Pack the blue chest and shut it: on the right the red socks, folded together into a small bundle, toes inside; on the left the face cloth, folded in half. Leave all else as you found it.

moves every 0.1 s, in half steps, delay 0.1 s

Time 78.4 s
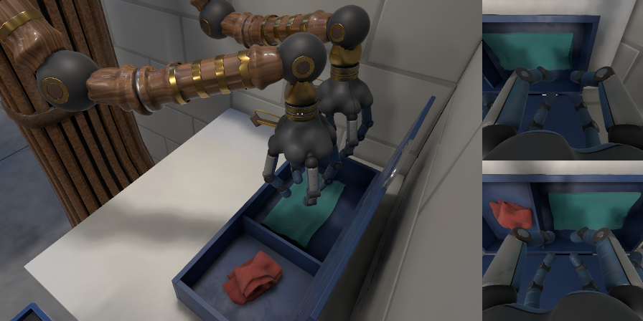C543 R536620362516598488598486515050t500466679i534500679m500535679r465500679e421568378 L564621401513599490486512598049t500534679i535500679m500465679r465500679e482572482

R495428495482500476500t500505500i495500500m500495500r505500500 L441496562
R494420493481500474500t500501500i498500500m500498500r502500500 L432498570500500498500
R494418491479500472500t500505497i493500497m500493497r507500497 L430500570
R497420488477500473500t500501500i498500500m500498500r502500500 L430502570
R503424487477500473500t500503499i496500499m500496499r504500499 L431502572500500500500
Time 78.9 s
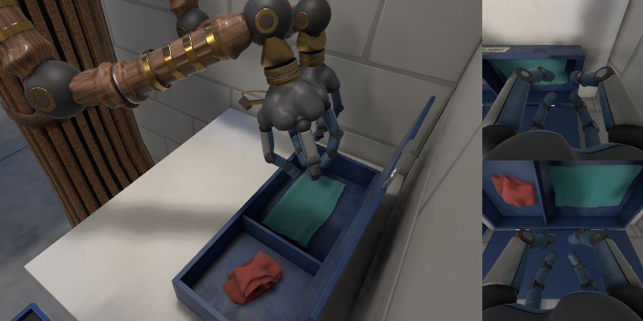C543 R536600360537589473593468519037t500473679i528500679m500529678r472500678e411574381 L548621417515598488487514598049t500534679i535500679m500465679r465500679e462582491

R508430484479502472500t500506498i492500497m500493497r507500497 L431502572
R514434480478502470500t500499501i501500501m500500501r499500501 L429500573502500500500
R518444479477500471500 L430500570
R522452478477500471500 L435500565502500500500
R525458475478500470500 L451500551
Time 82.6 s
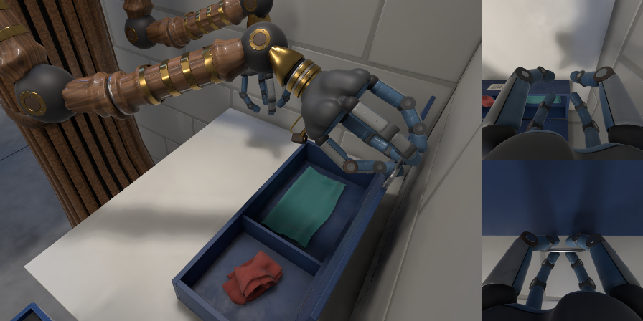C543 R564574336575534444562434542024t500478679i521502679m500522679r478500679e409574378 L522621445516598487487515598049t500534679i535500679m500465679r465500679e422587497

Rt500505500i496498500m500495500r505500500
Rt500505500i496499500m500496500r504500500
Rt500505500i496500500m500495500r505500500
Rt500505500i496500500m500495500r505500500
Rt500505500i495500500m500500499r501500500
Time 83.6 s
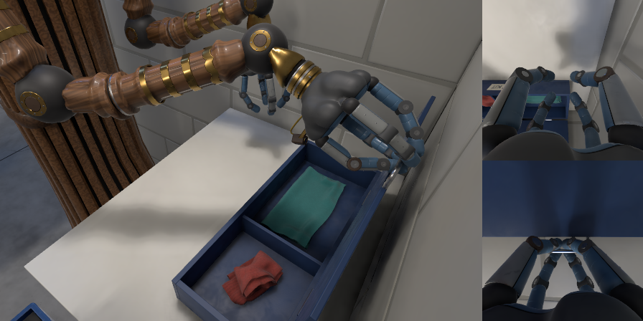C543 R564575336575534443562434542011t500486679i511500680m500517679r484500679e409574378 L522621445516598487487515598049t500534679i535500679m500465679r465500679e422587497

Rt500522486i470500476m500470479r531500478
R493496504t500522485i468499475m501470478r531499477
R479494515502498501500t500518488i473498479m499476483r525500482
R463494527503498505500t500498501i500497500m499504502r497501502
R444494540506500509500t500504497i490497494m499494497r507501496
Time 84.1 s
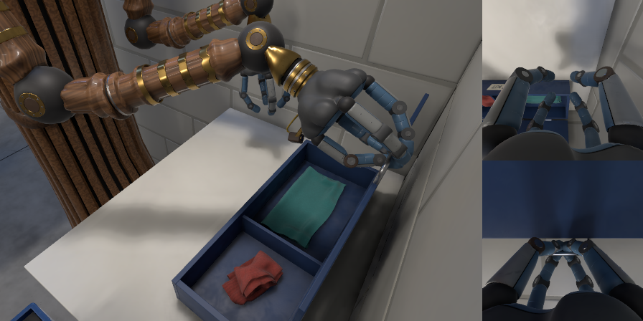C543 R561575338575536445563434542000t500491677i507503677m501510675r491499676e408575379 L522621445516598487487515598049t500534679i535500679m500465679r465500679e422587497

R430498552509502512500t500511493i481498488m499485491r516501490
R425506555509500512500t500515491i477499484m500480487r521500486
R425514555509500512500t500517489i474499482m499478485r523500484
R427518555509502512500t500518488i472498479m498477483r525501482
R428524552510502514500t500516489i474497481m498479485r523501483
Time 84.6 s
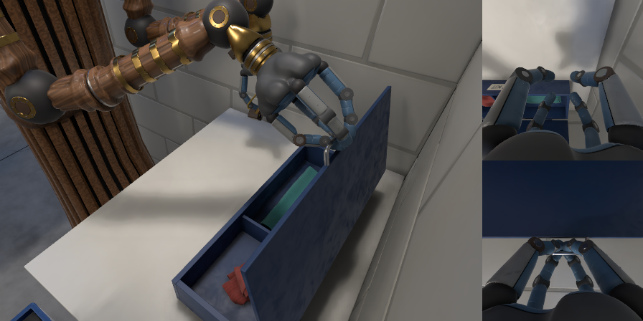C543 R542578352570549448570438537000t500490677i507503677m502509675r492499676e397581386 L522621445516598487487515598049t500534679i535500679m500465679r465500679e422587497

R430530552510500514500t500518488i473498480m498478484r524501482
R430536552510500514500t500520487i470498477m498475481r527501480
R432542549510500514500t500517488i473498479m498478483r524501482
R435548546510502514500t500519487i470497477m498475481r527501480
R438554544512502514500
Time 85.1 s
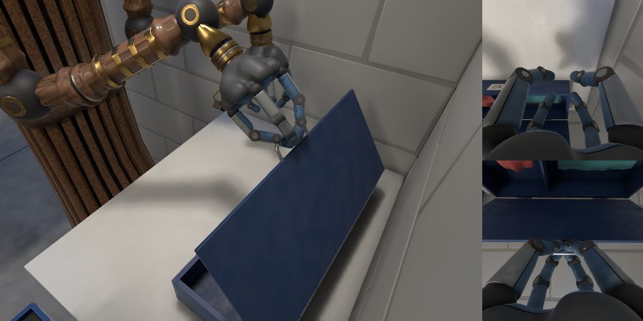C543 R525590365563561453577445531000t500491677i507503677m502509675r492499676e384585395 L522621445516598487487515598049t500534679i535500679m500465679r465500679e422587497

R442558543512500514500
R446564540510500514500
R451568536510500514500t500519487
R455574534512500514500i470497477
R458578531512500514500
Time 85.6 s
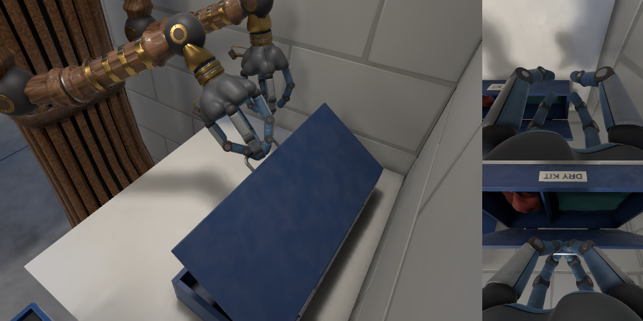C543 R511608375555573459584452526000t500491677i507503677m502509675r492499676e373587401 L522621445516598487487515598049t500534679i535500679m500465679r465500679e422587497

R463582525510500514500
R468582522509500512500
R475578516509500512500
R480570513509500512500r527501479
R486558510508500508500m499474481
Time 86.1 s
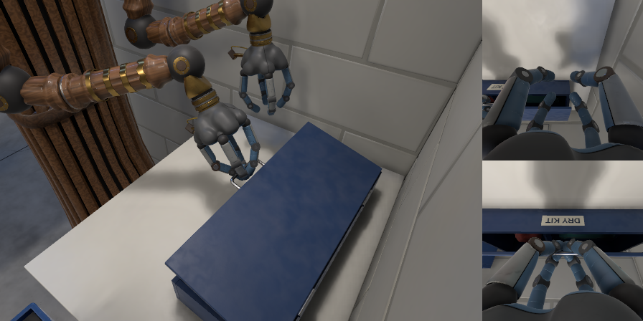C543 R504631381545582465589460522000t500491677i507503677m501509675r491499676e368587404 L522621445516598487487515598049t500534679i535500679m500465679r465500679e422587497

R489548507508500506500
R491542504506500507500
R493536504504500507500
R493524504503500503500
hold
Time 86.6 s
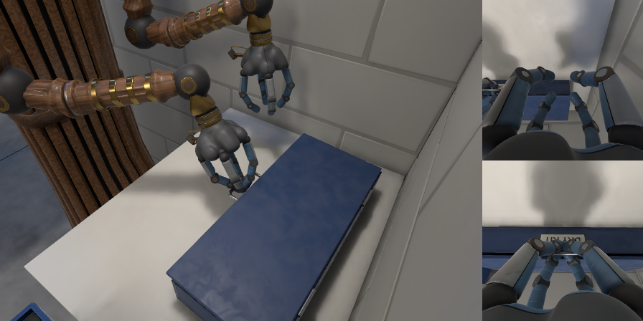C543 R503642382540586469591465520000t500491677i507503677m501509675r491500676e370587403 L522621445516598487487515598049t500534679i535500679m500465679r465500679e422587497

R494502501
hold
Rr527500479
Rt500509492i482497485m500485488r517500487
Rt500490500i506497498m500505499r495500498
Rt500479502i519497501m500520503r479500502
Ri523497503m499522505r479500504
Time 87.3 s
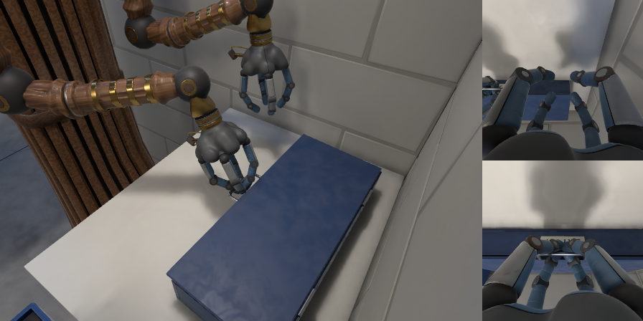C543 R503643382540586470591465520006t500486676i509502675m500512674r488499675e370587403 L522621445516598487487515598049t500534679i535500679m500465679r465500679e422587497

Rt500486503i519500504m500517504r482500504
Rt500495501r492500502
Rm500506501r494501501
R499496496i502500500m499506502
R494484501r494502502
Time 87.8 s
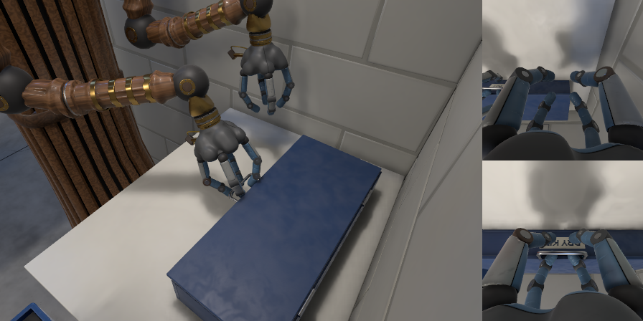C543 R502643383540586470591465520041t500469679i531500679m501529677r471499678e369587403 L522621445516598487487515598049t500534679i535500679m500465679r465500679e422587497

R487470507m498506502r494502502
R479456513
R472450519m500499500r501500500
R465444525
R458440531
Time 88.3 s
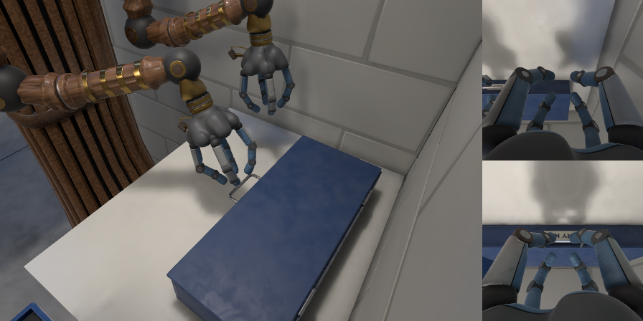C543 R497633386540586470591464520046t500469679i532500679m499534679r466501679e366587405 L522621445516598487487515598049t500534679i535500679m500465679r465500679e422587497

R455438534r502499500
R453440534
R461450528
R472466519
R486482510
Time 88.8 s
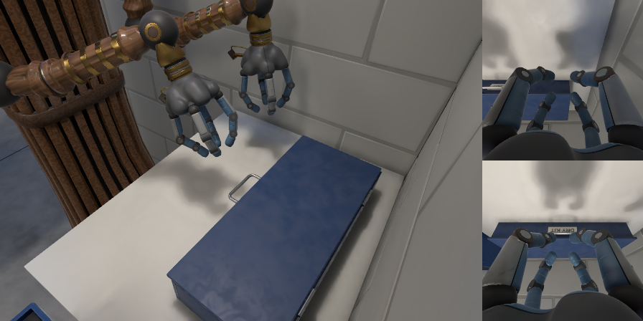C543 R486617394541586470591464520044t500469679i532500679m500532679r468500679e358587410 L522621445516598487487515598049t500534679i535500679m500465679r465500679e422587497

hold
hold
hold
hold
hold
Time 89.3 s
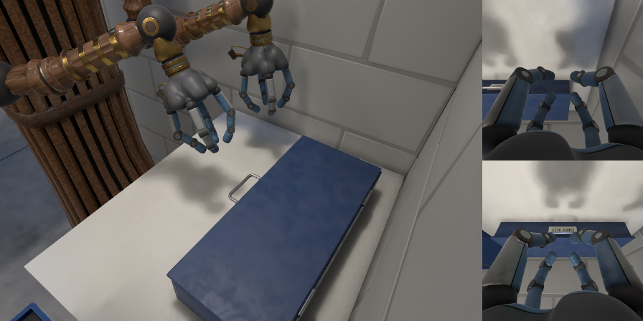C543 R485616395540586470591465520044t500469679i532500679m500532679r469500679e357587410 L522621445516598487487515598049t500534679i535500679m500465679r465500679e422587497

hold
hold
hold
hold
hold
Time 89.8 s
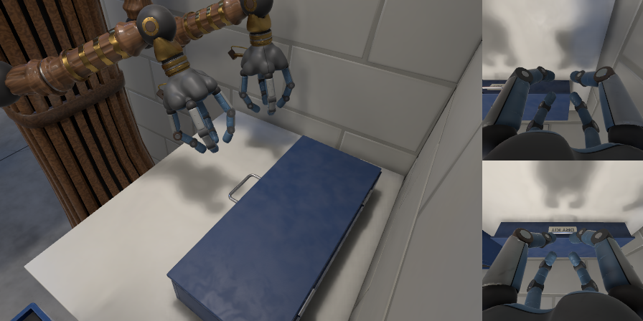C543 R485616395540586470591465520044t500469679i532500679m500532679r469500679e357587410 L522621445516598487487515598049t500534679i535500679m500465679r465500679e422587497

done
